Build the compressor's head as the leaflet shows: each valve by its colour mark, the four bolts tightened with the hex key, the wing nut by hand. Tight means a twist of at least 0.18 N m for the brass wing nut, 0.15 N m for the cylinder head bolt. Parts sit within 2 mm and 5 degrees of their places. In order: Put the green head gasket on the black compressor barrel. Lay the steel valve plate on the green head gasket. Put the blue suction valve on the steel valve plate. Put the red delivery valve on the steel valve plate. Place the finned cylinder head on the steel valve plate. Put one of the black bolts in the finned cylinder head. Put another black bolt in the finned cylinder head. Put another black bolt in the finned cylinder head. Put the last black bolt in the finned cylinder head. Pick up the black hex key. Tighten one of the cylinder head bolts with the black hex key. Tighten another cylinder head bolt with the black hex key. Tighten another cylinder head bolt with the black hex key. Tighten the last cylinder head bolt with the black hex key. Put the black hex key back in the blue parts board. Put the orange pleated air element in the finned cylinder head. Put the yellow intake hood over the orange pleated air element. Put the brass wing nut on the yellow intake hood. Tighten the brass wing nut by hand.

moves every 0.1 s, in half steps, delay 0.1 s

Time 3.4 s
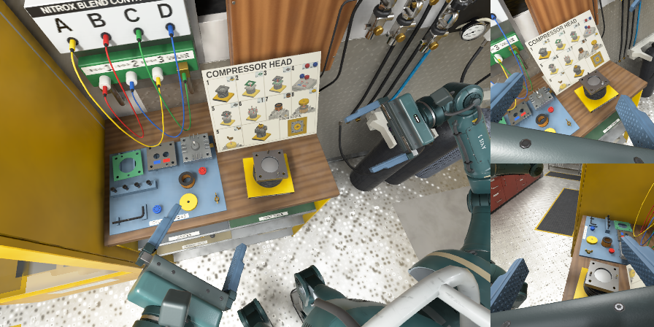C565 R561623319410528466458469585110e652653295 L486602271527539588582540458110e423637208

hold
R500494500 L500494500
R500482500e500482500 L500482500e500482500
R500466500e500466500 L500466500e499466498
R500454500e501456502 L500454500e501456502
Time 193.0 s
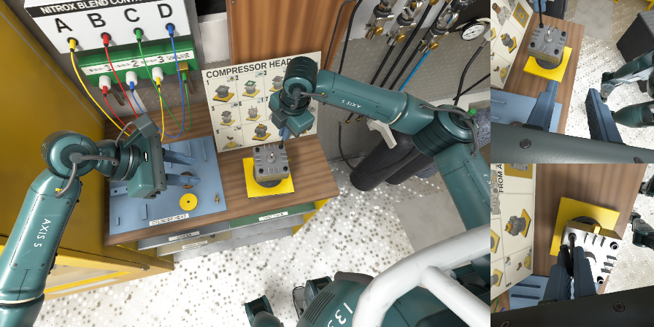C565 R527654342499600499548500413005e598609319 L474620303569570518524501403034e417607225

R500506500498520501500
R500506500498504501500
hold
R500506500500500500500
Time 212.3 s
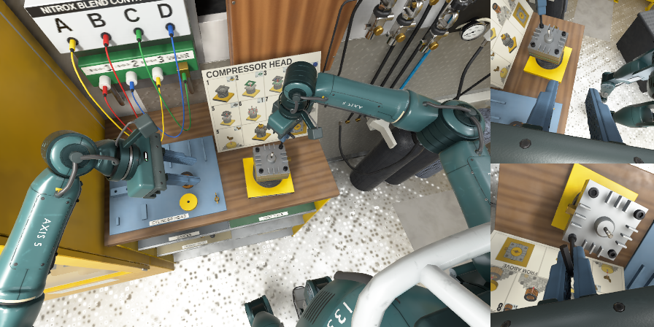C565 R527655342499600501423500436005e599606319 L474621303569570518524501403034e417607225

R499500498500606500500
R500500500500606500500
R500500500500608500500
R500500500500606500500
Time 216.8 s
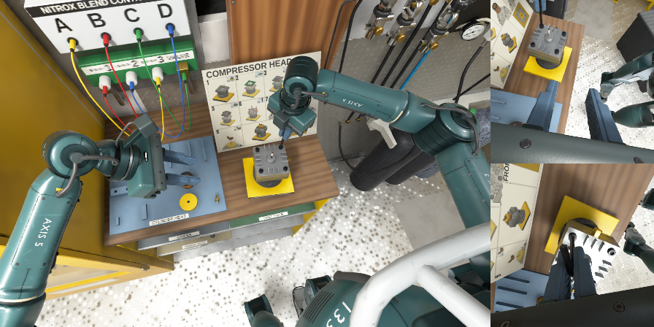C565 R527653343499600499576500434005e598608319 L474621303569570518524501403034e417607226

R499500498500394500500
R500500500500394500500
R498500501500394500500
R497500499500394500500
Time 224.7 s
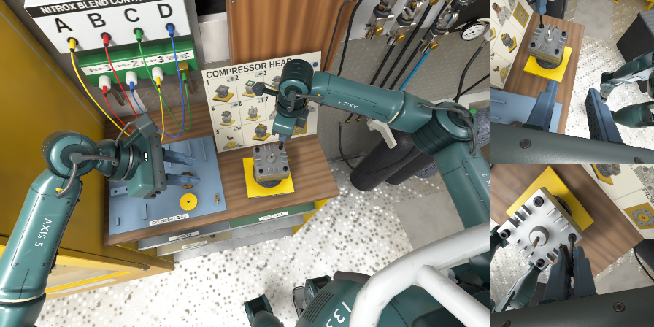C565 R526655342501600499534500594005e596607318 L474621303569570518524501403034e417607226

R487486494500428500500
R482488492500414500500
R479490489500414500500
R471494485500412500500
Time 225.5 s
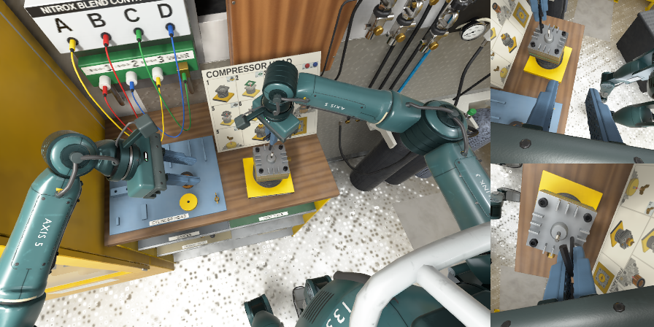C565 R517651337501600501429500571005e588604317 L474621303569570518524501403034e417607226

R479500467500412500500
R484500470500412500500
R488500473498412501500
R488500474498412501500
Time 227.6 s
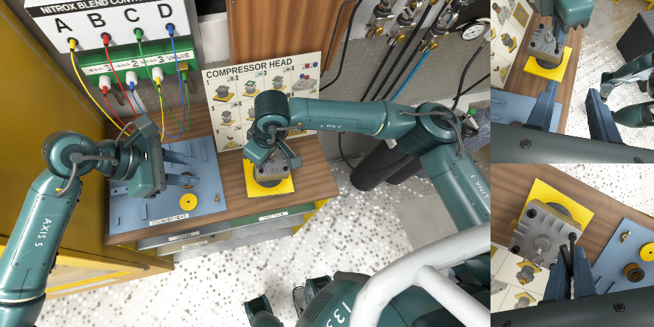C565 R512653322499600501437500423005e587605317 L474621303569570518524501403034e417607226

R500510500
R500500500
hold
hold
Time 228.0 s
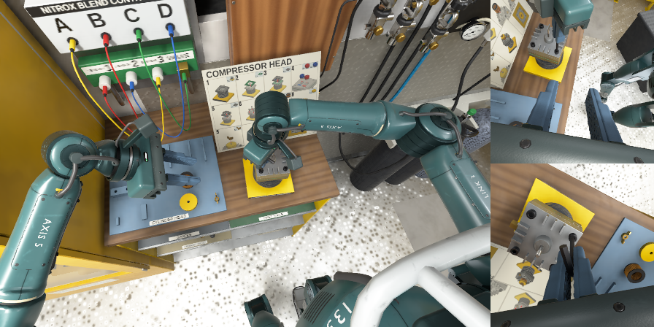C565 R512653322499600501437500423005e587605317 L474621303569570518524501403034e417607226

hold
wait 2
R499502503
R497504503
R496504501
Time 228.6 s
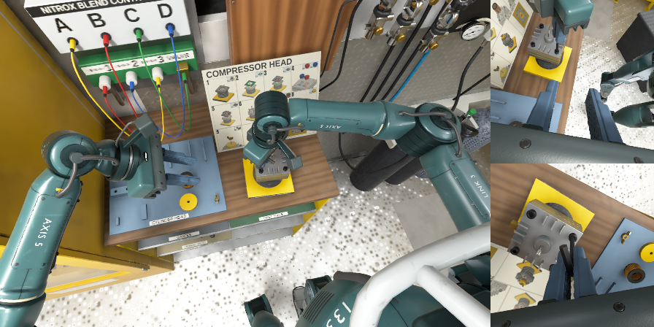C565 R512653322499600501437500423005e587605317 L474621303569570518524501403034e417607226

R495504498
R496504495
R500504494
R505504496
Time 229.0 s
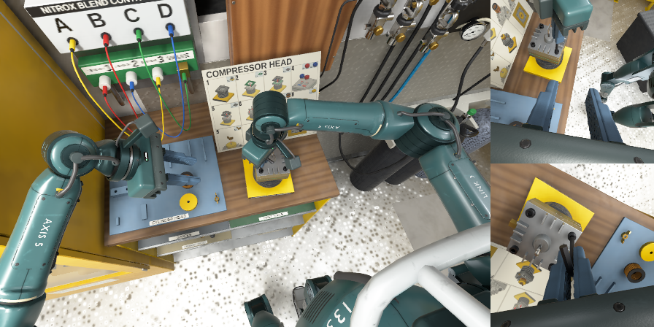C565 R511653322499600501437501423005e586605317 L474621303569570518524501403034e417607226

hold
R505506502
R506506504
R504506505
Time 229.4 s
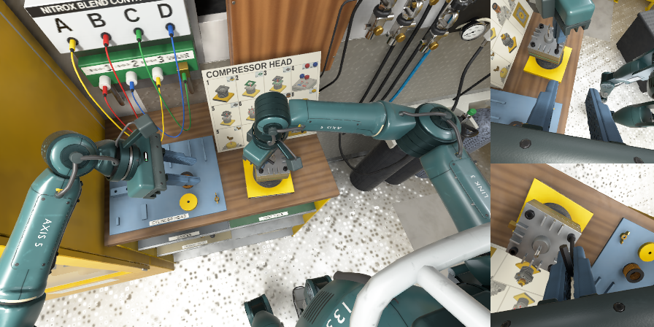C565 R511653322498600501437500423005e587605317 L474621303569570518524501403034e417607225

R500506506
R498506505
R497506503
R498506501
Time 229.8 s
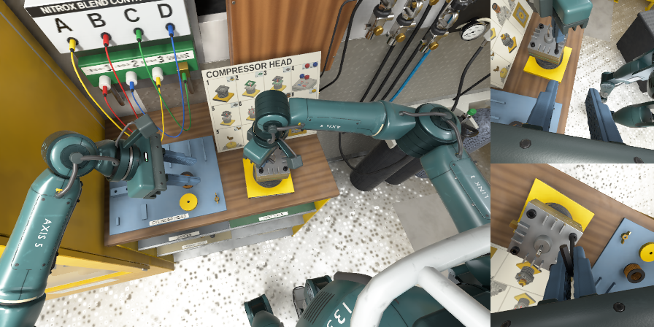C565 R512653323499600500437500423005e587605317 L474621303569570518524501403034e417607226

R499506498
hold
hold
hold
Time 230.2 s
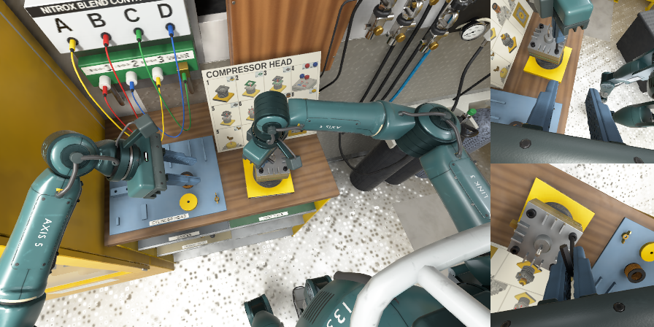C565 R511653322499600501437501423005e586605317 L474621303569570518524501403034e417607226

R499498498
R500490500
R493490505
R488496509
R490502508
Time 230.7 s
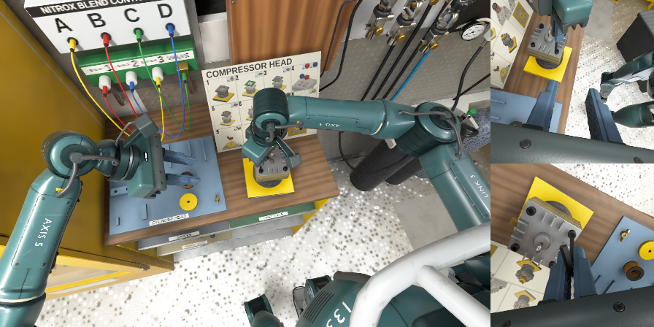C565 R510652323499600501437500423005e586605317 L474621303569570518524501403034e417607225

hold
R500500500
hold
hold
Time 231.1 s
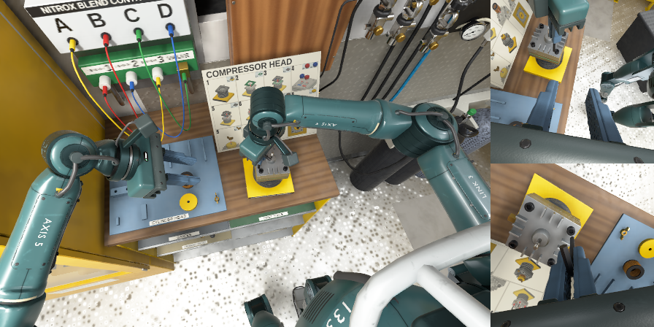C565 R510652324499600501437500423005e584605316 L474621303569570518524501403034e417607226

R503500497
R509502495
R510502492
R508502493498500501500
R503502497
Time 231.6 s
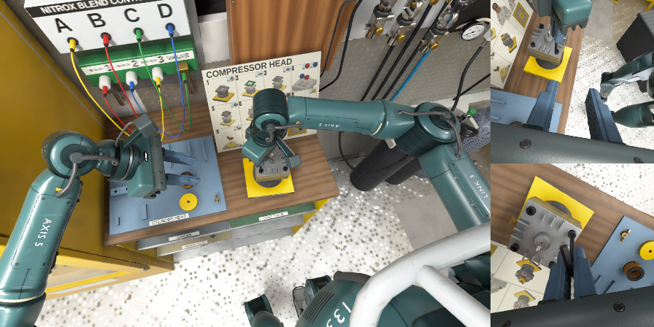C565 R511652323499600501437500423005e586605317 L474621303569570518524501403034e417607226

R500504500
R500508500
R500510500
hold
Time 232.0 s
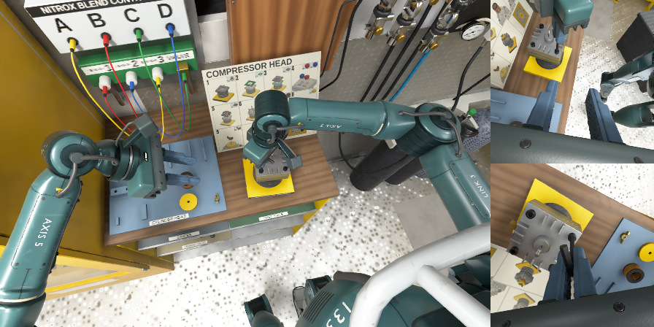C565 R511653322499600500437499423005e587605317 L474621303569570518524501403034e417607226

R500502500500508500500
R500500500500544500500
R500500500500582500500
R499500498500600500500
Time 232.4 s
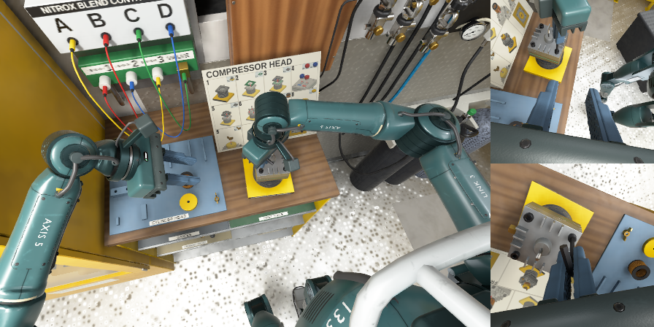C565 R511654322499600501426499433005e587606317 L474621303569570518524501403034e417607226

R499500498500602500500
R500500500500602500500
R500500500500604500500
R500500500500606500500
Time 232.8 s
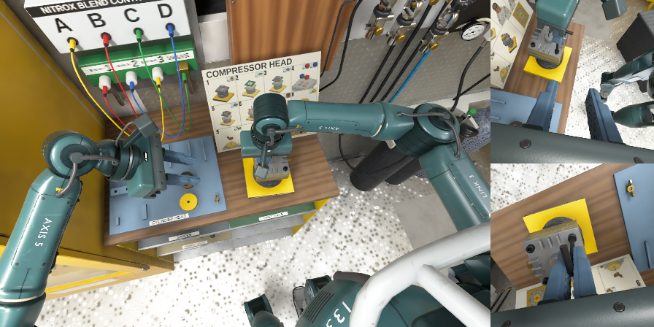C565 R511654322500600501400499503005e586606317 L474621303569570518524501403034e417607226

R500500500500604500500
R500500500500604500500
R500500500500602500500
R500500500500602500500
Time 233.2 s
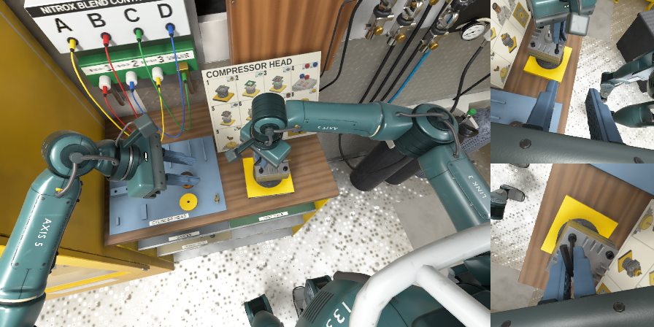C565 R511654322500600501433499574005e585606316 L474621303569570518524501403034e417607226

R500500500500604500500
R500500500500604500500
R500500500500602500500
R501500502500604500500
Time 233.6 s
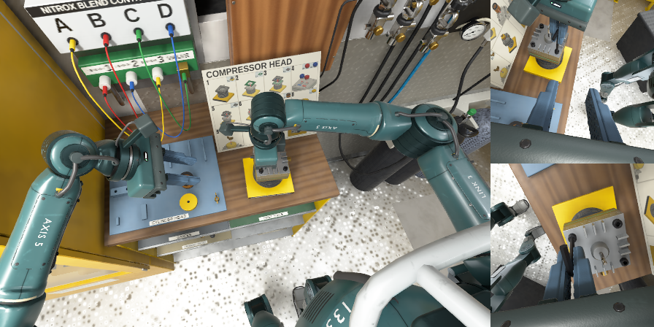C565 R511654322501600500505499600005e585606316 L474621303569570518524501403034e417607226

R501500502500604500500
R503500501500602500500
R502500499500604500500
R502500499499604498500e500510500
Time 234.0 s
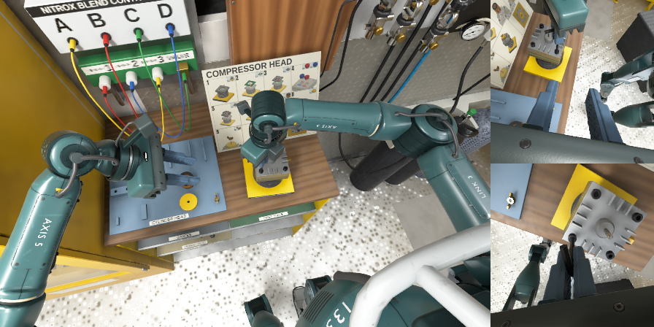C565 R511654323501600499575500567005e585606316 L474621303569570518524501403034e417607226

R502500499499604498500
R502500499499602498500
R502500499500604500500
R502500499500602500500
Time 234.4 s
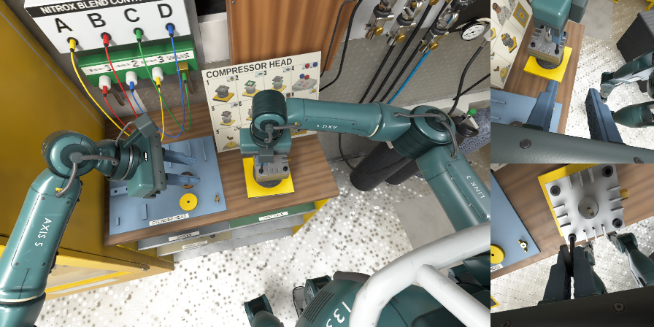C565 R511654323500600499600500494005e585607317 L474621303569570518524501403034e417607225

R502500499500602500500
R502500499499604498500
R502500499499598498500
R502500499500558500500
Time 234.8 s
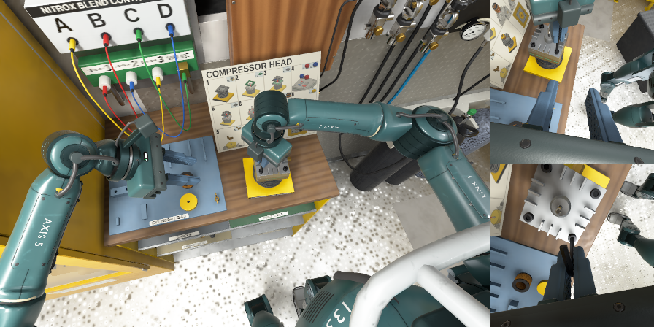C565 R511654323499600499565500424005e586607317 L474621303569570518524501403034e417607225

R502500499500520500500
hold
hold
R500494500
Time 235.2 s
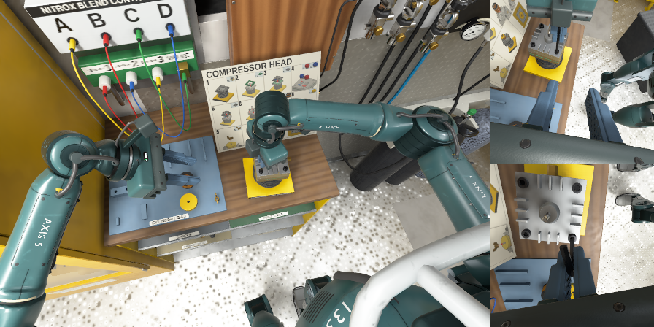C565 R512654323499600499543500410005e587607317 L474621303569570518524501403034e417607225

R500488500500492500500
R500488500500454500500
R500496500500414500500
R500500500500398500500
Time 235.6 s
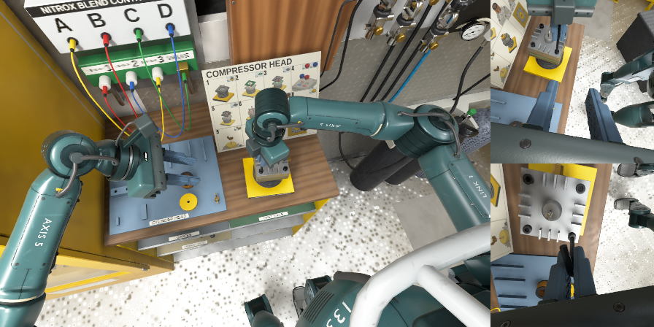C565 R512653323499600499557500418005e586606317 L474621303569570518524501403034e417607226

R498500501500394500500
R498500501500394500500
R498500501500394500500
R500500500500394500500
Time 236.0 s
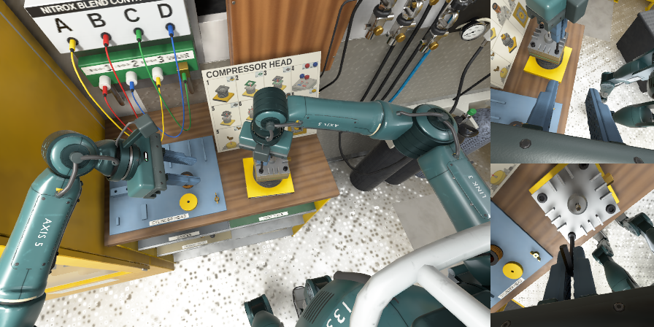C565 R511653323500600499599500483005e586606317 L474621303569570518524501403034e417607225

R499500498500394500500
R499500498500392500500
R497500499500394500500
R497500499500394500500
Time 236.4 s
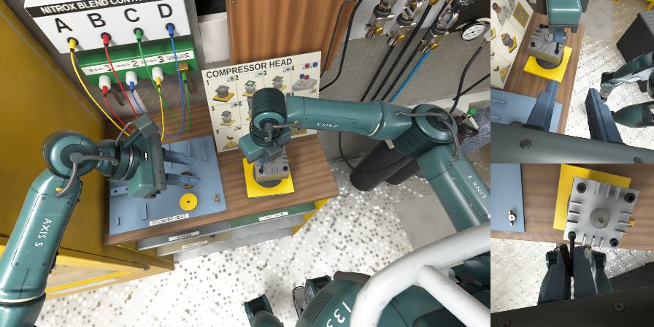C565 R511653323501600499580500560005e585606316 L474621303569570518524501403034e417607225

R500500500500394500500
R500500500500394500500
R500500500500394500500
R499500498500392500500
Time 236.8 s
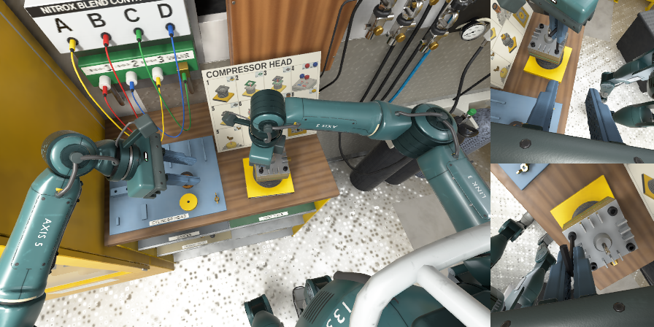C565 R511653323501600500511499599005e585605316 L474621303569570518524501403034e417607225

R502500499500392500500
R502500499500394500500
R502500499500394500500
R502500499500394500500
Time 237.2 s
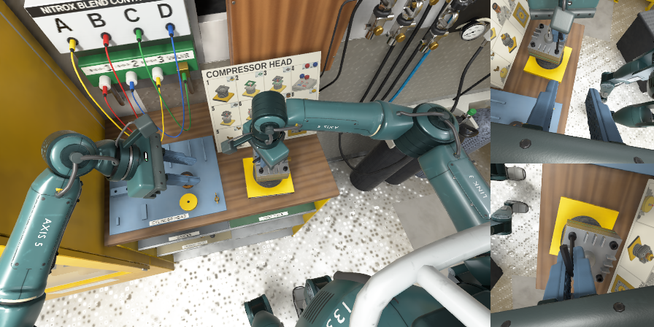C565 R511653322500600501435499576005e586605316 L474621303569570518524501403034e417607225

R500500500499394498500
R500500500499394498500
R500500500500394500500
R503500501500394500500
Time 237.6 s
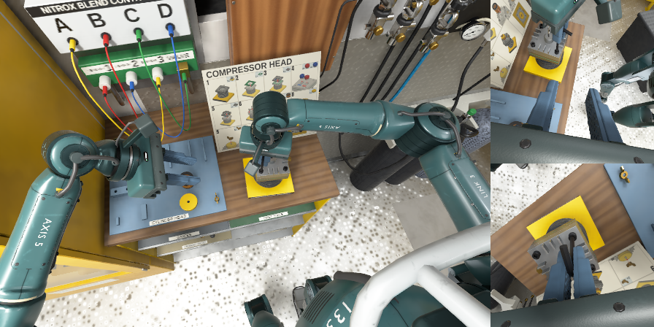C565 R511653322500600501400500505005e586605317 L474621303569570518524501403034e417607225

R503500501500392500500
R500500500500392500500
R500500500499402498500
R500500500499440498500
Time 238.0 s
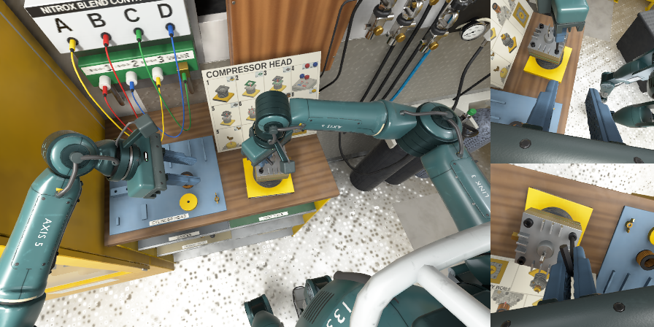C565 R512653322498600501428499430005e587605317 L474621303569570518524501403034e417607225

hold
hold
R500500500500500500500
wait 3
R500502500
R500506500
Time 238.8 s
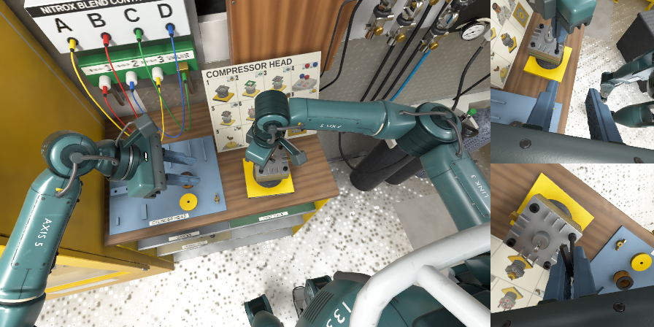C565 R512653322499600500449500414005e587605317 L474621303569570518524501403034e417607225

R500508500
R500506500
R500502500500508500500
R500500500500544500500
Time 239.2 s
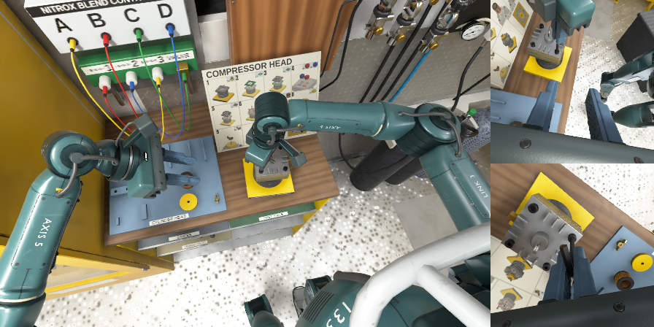C565 R511654322499600500449500414005e587606317 L474621303569570518524501403034e417607225

R500500500500584500500
R500500500500602500500
R499500498500606500500
R500500500500606500500
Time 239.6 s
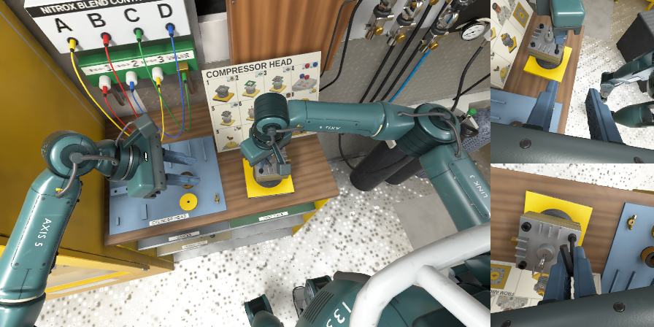C565 R511654322499600501412500452005e587606317 L474621303569570518524501403034e417607225

R500500500500606500500
R500500500500606500500e496510500
R500500500500604500500
R500500500500604500500
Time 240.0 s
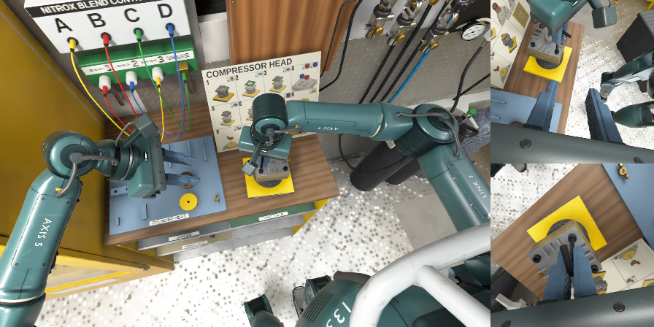C565 R511654322500600501405500531005e586606317 L474621303569570518524501403034e417607225

R500500500500606500500
R500500500502606499500
R500500500502606499500
R500500500500606500500
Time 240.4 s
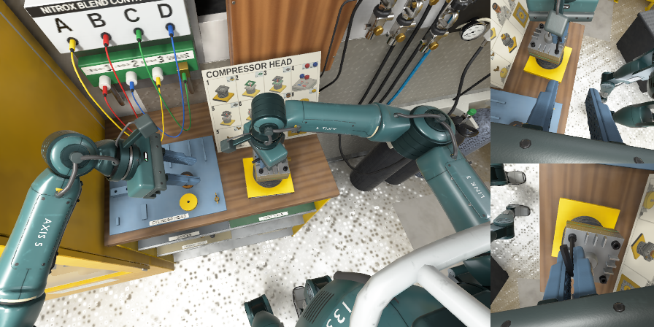C565 R511654322501600501457500590005e585607316 L474621303569570518524501403034e417607225

R501500502500606500500
R501500502500606500500
R501500502500606500500
R500500500500604500500
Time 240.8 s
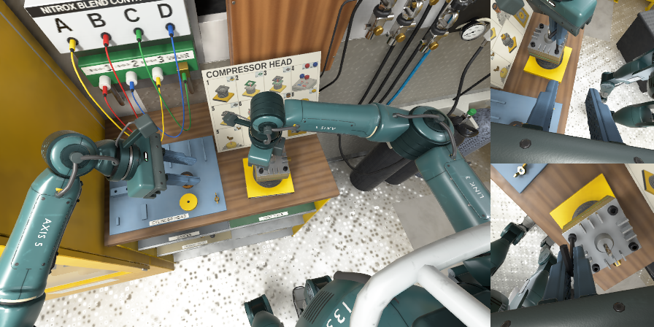C565 R511654323501600500536500593005e585607316 L474621303569570518524501403034e417607225

R500500500502606499500
R500500500502606499500
R503500501500606500500
R503500501500606500500
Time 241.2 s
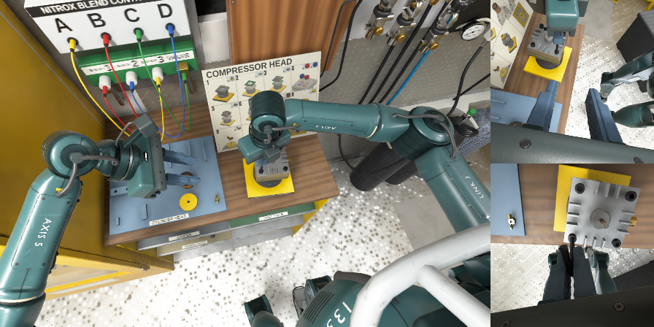C565 R511655323501600499592499539005e585607316 L474621303569570518524501403034e417607225

R502500499500606500500
R502500499500606500500
R502500499500606500500
R502500499500606500500
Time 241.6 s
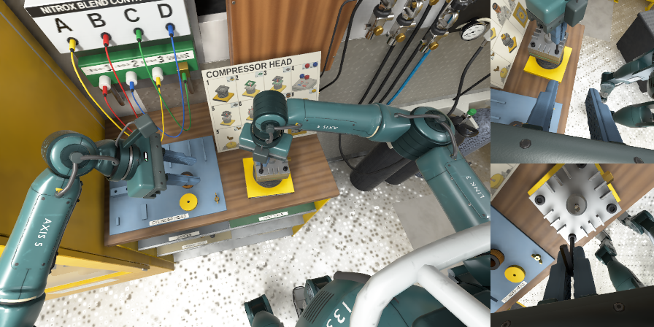C565 R511655323499600499591500460005e586608317 L474621303569570518524501403034e417607225

R502500499499598498500
R500500500499560498500
hold
R500500500500504500500
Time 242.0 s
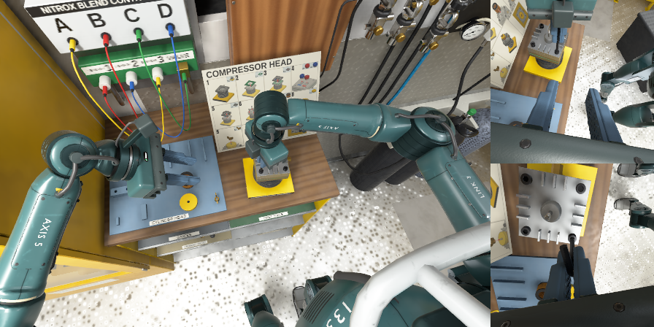C565 R511655323499600499547500412005e586608317 L474621303569570518524501403034e417607225

hold
hold
R502494499
R502488499500492500500
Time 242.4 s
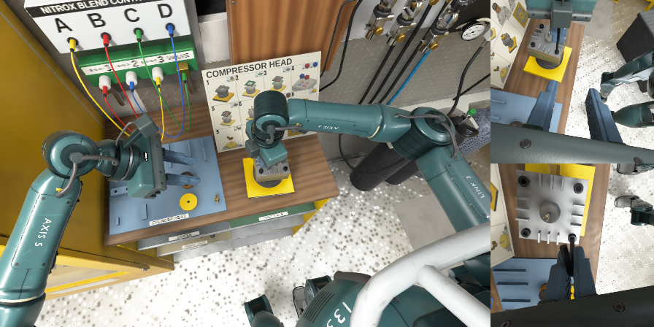C565 R511655323499600499546500411005e586608317 L474621303569570518524501403034e417607225

R500488500500454500500
R498496501500414500500
R498500501500396500500
R498500501500394500500
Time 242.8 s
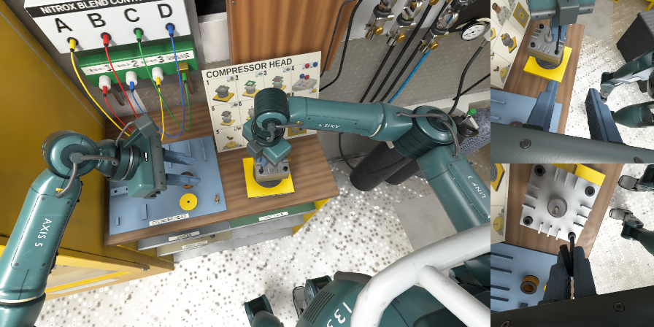C565 R511653323499600499573500432005e586607317 L474621303569570518524501403034e417607225

R500500500500394500500
R500500500500394500500
R498500501500394500500
R497500499500392500500
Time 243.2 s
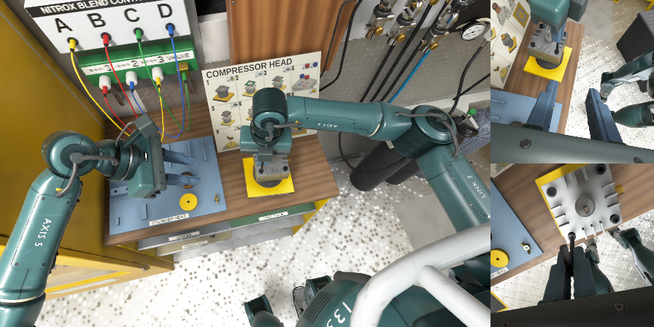C565 R511653323500600499600500506005e585607316 L474621303569570518524501403034e417607225

R499500498500394500500
R499500498500394500500
R500500500500394500500
R500500500500394500500
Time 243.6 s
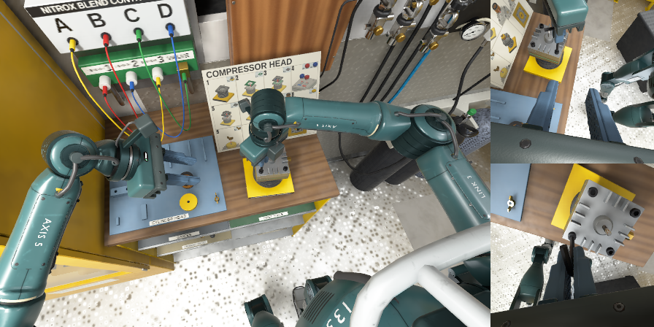C565 R511653323501600500564500577005e585606316 L474621303569570518524501403034e417607225

R500500500500394500500
R499500498500394500500
R499500498500394500500
R500500500500394500500
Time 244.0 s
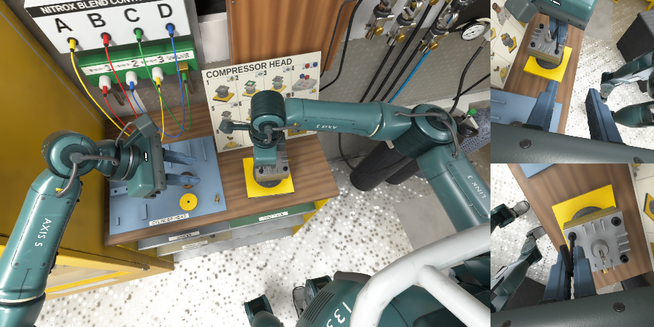C565 R511653322501600501488499599005e585606316 L474621303569570518524501403034e417607225

R502500499500394500500
R502500499500394500500
R502500499499394498500
R500500500499394498500
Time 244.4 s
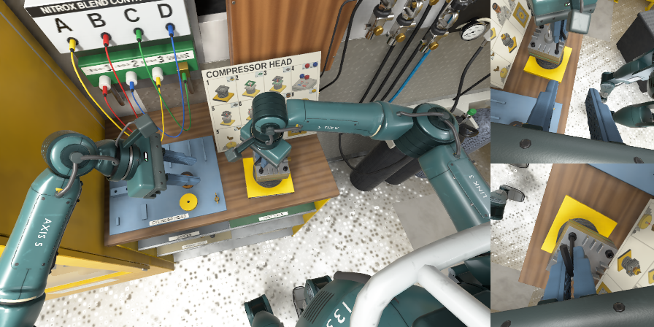C565 R511653322500600502420499559005e586605317 L474621303569570518524501403034e417607225

R500500500500392500500
R503500501500392500500
R503500501500394500500
R500500500500394500500
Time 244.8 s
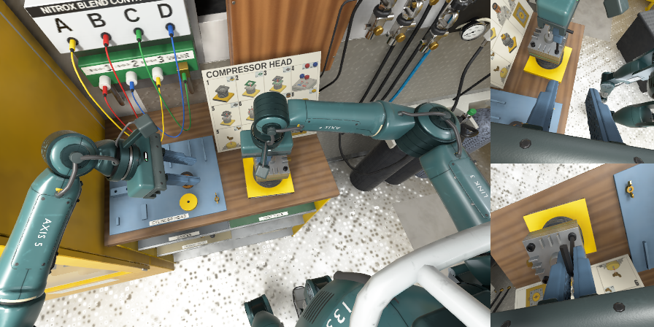C565 R511653322499600501402499482005e586605317 L474621303569570518524501403034e417607225

R500500500500394500500
R500500500499400498500
R500500500499438498500
R500500500500480500500
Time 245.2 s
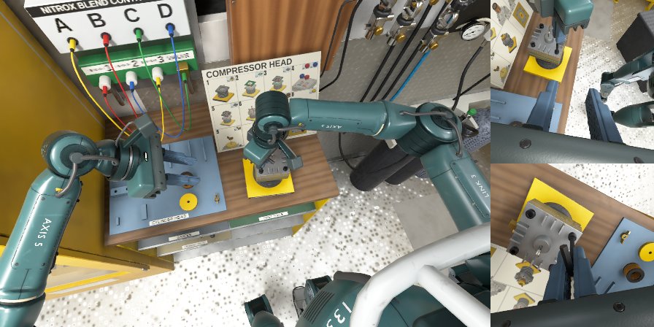C565 R512653322499600500444500417005e587605317 L474621303569570518524501403034e417607225

hold
hold
hold
hold
R500504500
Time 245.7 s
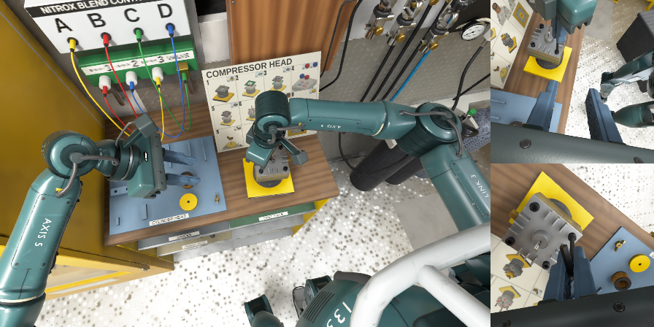C565 R512653322499600500452500413005e587605317 L474621303569570518524501403034e417607225

R500508500
R500508500
hold
R500500500500524500500
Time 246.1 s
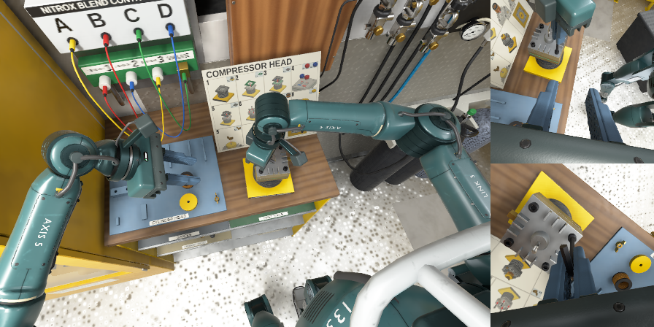C565 R512655322498600500451500413005e587606317 L474621303569570518524501403034e417607225

R500500500500566500500
R500500500500596500500e500508500
R500500500500604500500
R500500500500606500500
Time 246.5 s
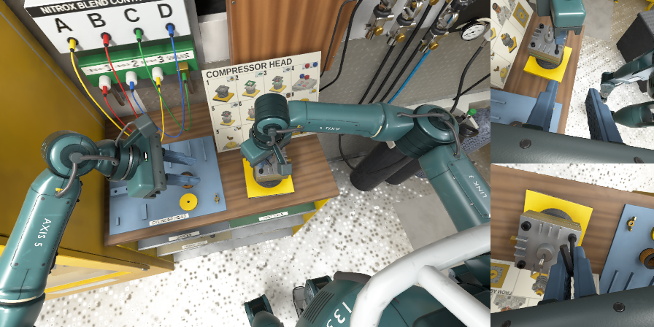C565 R511655322499600501413499450005e587607317 L474621303569570518524501403034e417607225

R500500500500606500500
R498500501500608500500
R498500501500608500500
R500500500500606500500
